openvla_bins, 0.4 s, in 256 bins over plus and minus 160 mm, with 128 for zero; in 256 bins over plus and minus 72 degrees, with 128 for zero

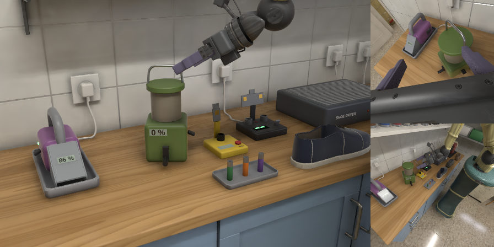R 7 -137 889, -80 41 44, 35 -28 89, 110. Camera 460, -1 -93 -36

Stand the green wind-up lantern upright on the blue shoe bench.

119 119 154 131 143 127 255
